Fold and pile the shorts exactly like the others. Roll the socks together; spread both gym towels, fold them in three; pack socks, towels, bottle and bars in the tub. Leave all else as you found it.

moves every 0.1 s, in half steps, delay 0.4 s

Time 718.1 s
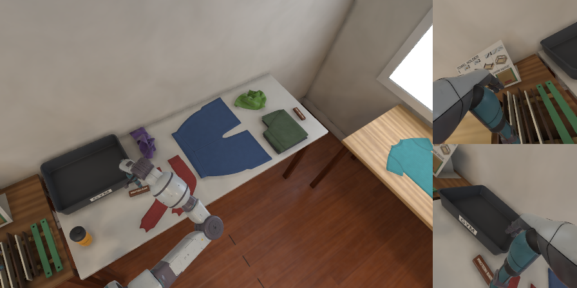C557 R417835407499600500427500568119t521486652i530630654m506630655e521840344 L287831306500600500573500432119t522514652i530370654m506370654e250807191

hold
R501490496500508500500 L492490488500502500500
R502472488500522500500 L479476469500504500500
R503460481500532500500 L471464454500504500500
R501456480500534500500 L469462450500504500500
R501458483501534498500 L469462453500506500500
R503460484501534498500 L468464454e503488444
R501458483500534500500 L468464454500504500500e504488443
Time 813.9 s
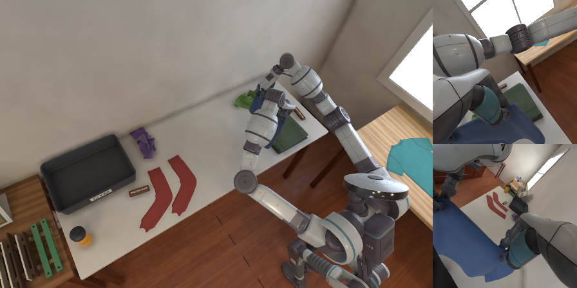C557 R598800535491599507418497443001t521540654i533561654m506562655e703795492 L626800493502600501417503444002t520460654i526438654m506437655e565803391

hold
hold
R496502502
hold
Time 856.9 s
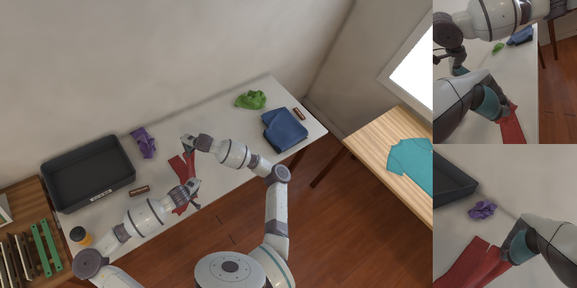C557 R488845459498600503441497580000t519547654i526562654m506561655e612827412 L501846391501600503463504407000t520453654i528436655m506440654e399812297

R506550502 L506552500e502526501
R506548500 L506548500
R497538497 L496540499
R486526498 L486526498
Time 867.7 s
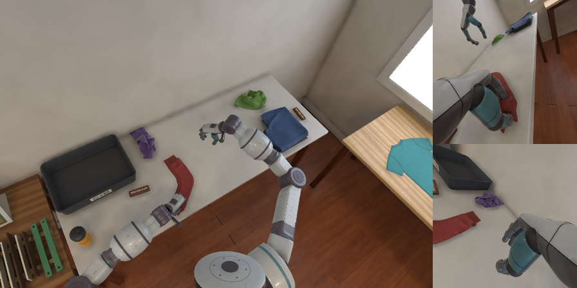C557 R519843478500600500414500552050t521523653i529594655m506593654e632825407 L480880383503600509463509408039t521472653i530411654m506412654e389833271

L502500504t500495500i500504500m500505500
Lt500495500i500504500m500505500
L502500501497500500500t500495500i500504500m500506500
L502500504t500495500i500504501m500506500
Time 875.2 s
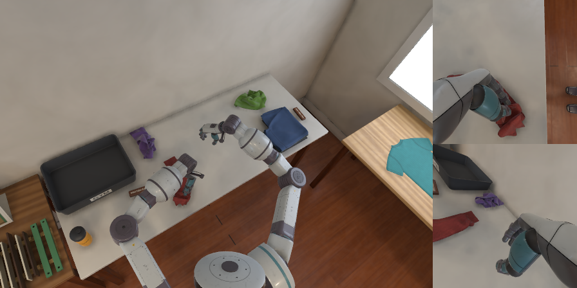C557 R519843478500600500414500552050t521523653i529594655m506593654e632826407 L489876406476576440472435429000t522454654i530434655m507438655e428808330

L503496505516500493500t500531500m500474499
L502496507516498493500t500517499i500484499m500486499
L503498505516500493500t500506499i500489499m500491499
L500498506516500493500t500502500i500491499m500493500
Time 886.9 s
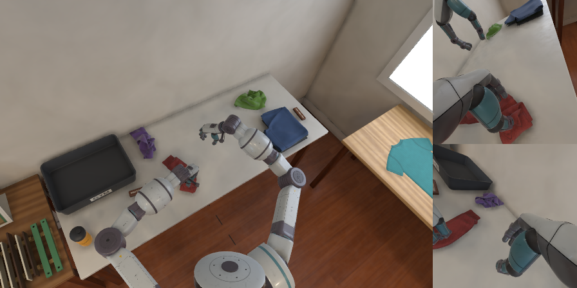C557 R519843478500600500414500552050t521523653i529594655m506593654e632826407 L496873424496600492464491407051t521478653i530407655m506406654e414815317

L497460497519500493500t500510500i500491500m500491500
L498464493518500492500t500511500i500489500m500490500
L493478484516500493500t500511500i500489500m500489500e472504465
L488496471515500495500t500510500i500490500m500490500e465510454
L485504466514500493500m500493500e465518452
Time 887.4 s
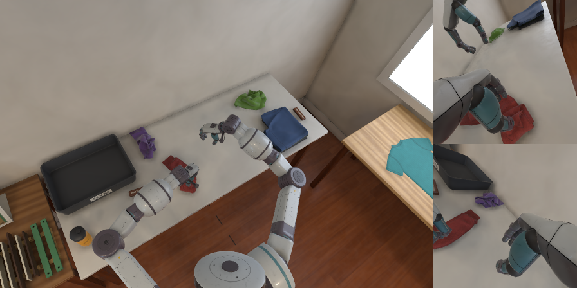C557 R519843478500600500414500552050t521523653i529594655m506593654e632826407 L496871424498600496464495407054t521479653i530405655m506405655e412815315

L486504464514500493500
L486504464512500495500
L488504468512500495500
L491502479
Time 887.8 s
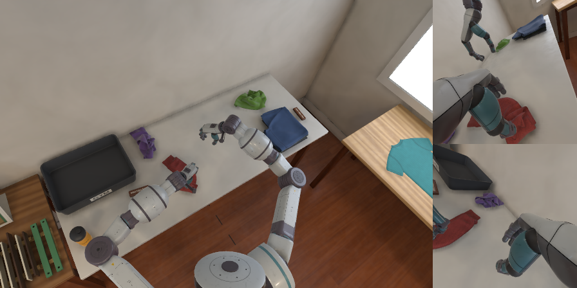C557 R519843478500600500414500552050t521523653i529594655m506593654e632825407 L495865421503599510464510407083t521494653i530390655m506390655e405816307

hold
hold
hold
L501516511494494500500
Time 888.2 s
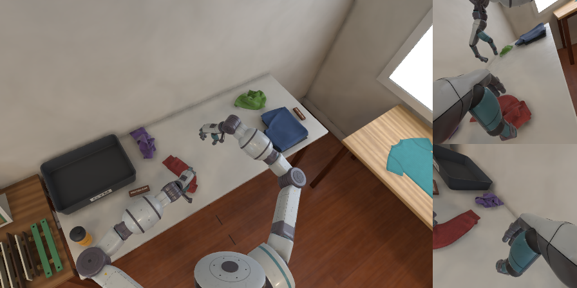C557 R519843478500600500414500552050t521523653i529594655m506593654e632825406 L492866414507598520465521409090t521497653i530387655m506387655e399821297

L500530518489486504500
L503538524485482505500
L502534523485484505500e526494541
L501528514492490503500e516496524
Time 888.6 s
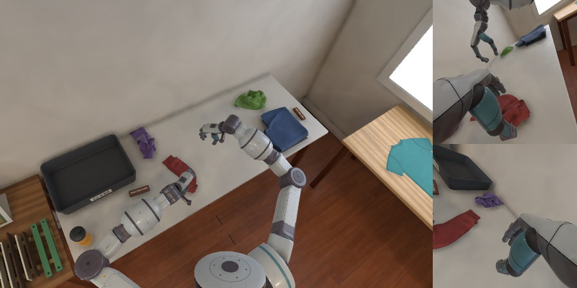C557 R519843478500600500414500552050t521523653i529594655m506593654e632825407 L492866413508598521465522409090t521497653i530387655m506387655e398822295

L500520506
L498520499
L498520499
L500520500
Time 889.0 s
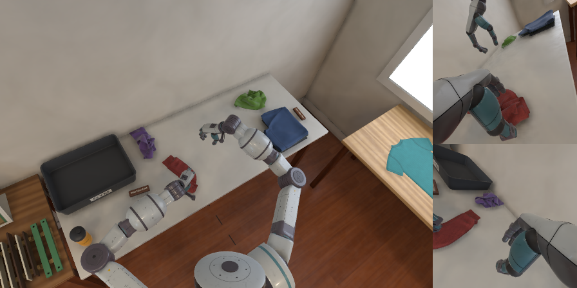C557 R519843478500600500414500552050t521523653i529594655m506593654e632825407 L492873417504599511474512404090t521497653i530387655m506387655e403822303

L500518500
L501512498
hold
L500502500
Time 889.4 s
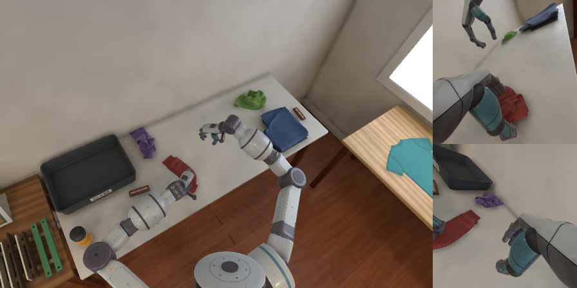C557 R519843477500600500414500552050t521523653i529594655m506593654e632825407 L491877418503599511476511404090t521497653i530387655m506387655e403824304

Lt501501500
Lt501499500m500502500
Lt501496500i500503500m500505500
L500502503t500492500i500507500m500508500
L502502504t500489500i500510500m500510500
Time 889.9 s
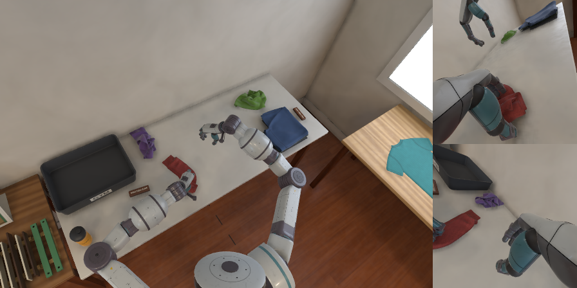C557 R519843478500600500414500552050t521523653i529594655m506593654e632825407 L492880418503599510476511404089t521497653i530387655m506387655e404825304

L502502504t500489500i500510500m500511500
Lt500489500i500510500m500511500
L500500503t500490500i500510500m500511500
L500500503t500490500i500511500m500511500
L502500504t500491500i500511500m500511500
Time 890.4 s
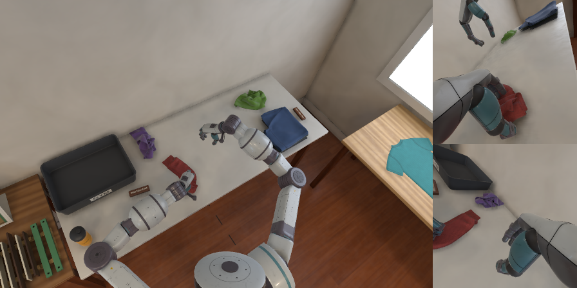C557 R519843478500600500414500552050t521523653i529594655m506593654e632825407 L492880418503599510476511404076t521491653i530394655m506395655e404825304

L502500504t500491500i500507500m500505500
Lt500490500i500507500m500505500
L500500503t501498499i500505499m500502499
L500500503t501491498i500511498m500507499
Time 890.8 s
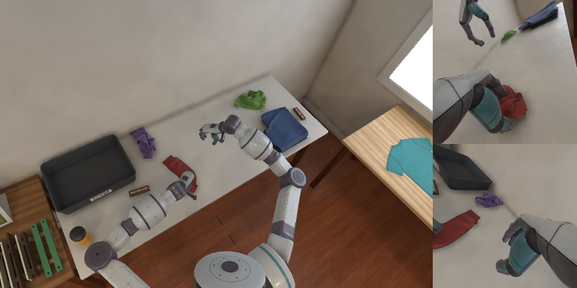C557 R519843478500600500414500552050t521523653i529594655m506593654e632825407 L492880419503599511476511404050t521479653i530407655m506409655e404825304

L500500503t500499500i500501500m500501500
L500500503t500498500i500501500
L500500503t500492498i500505498m500502499
L500500503t500499500i500498500m500499500
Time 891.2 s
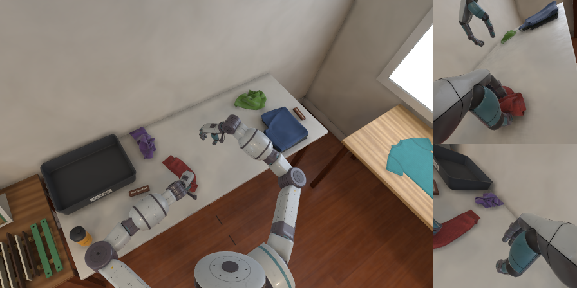C557 R519843478500600500414500552050t521523653i529594655m506593654e632825407 L492880419503599511476511404032t521469653i530417655m506416655e404825305

L502500504t500501501
Li500494502
L502500501t500502501i500498500
L500500503
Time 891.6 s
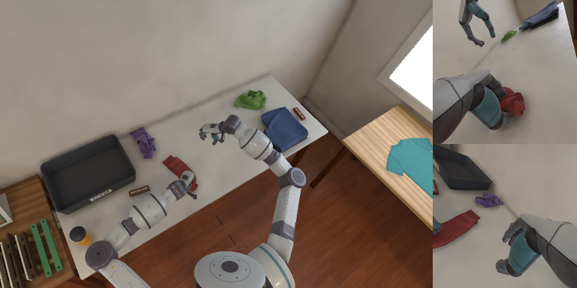C557 R519843478500600500414500552050t521523653i529594655m506593654e632825407 L492880420503599511476511404025t522465652i530421654m506419654e405826305

Lt500499500i500501500
Lt500499500
L500500500
hold
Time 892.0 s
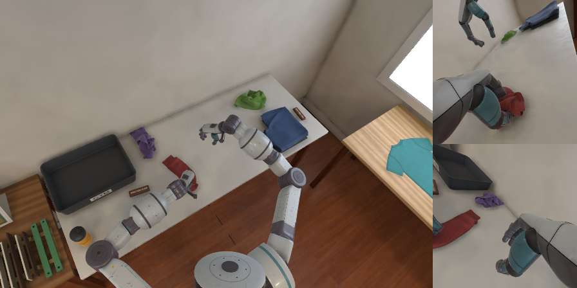C557 R519843478500600500414500552050t521523653i529594655m506593654e632825407 L492880420503599511476511404029t521467653i530417655m506418654e405826306

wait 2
L502498504493492502500
L502494510485484503500t500500499e522474532
L504494511480480504500e527468536
L504494511480480504500
L502494513480480502500
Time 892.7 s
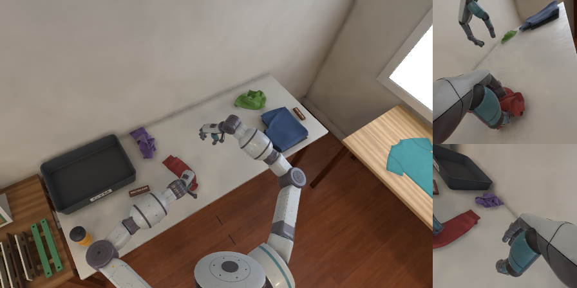C557 R519843478500600500414500552050t521523653i529594655m506593654e632825407 L492880421503599511476511404028t521466654i530418655m506418654e405826306

L501496514480480502500
L500496516480480502500t500500501
L498494514480480502500
L500494513482480500500
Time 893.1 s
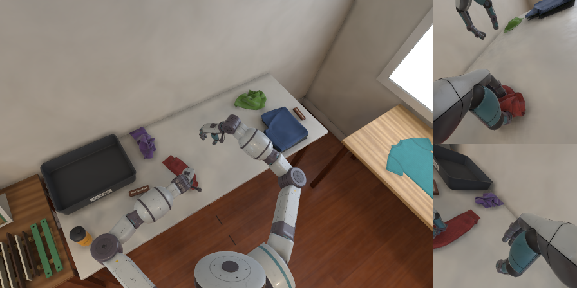C557 R519843478500600500414500552050t521523653i529594655m506593654e632825406 L493879422500600498489498401028t521466653i530418655m506417654e410820313

L498494514484480500500
L497496516484482500500
L497498516483482499500e531486529
L495498515484480497500
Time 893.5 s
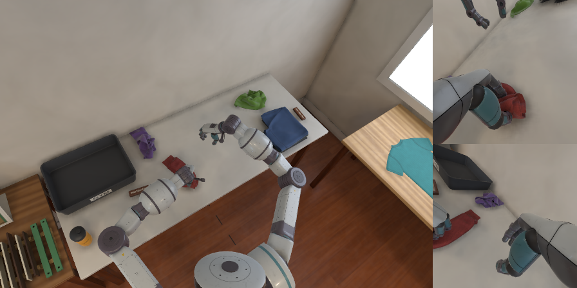C557 R519843478500600500414500552050t521523653i529594655m506593654e632825406 L492878425501599483503483401029t521467653i530418655m506417654e417817320

L494496516486480498500
L493496515488480498500
L493498515488480498500
L490498515490480497500
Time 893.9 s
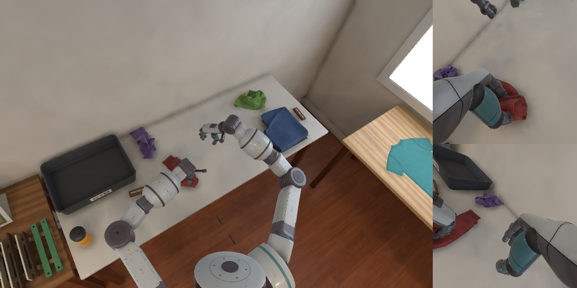C557 R519843478500600500414500552050t521523653i529594655m506593654e632825407 L492877427506596472517471406029t521467654i530418655m506417654e423815326

L493498515490482497500
L490500515494482498500
L490500512496482499500
L494498508497488500500
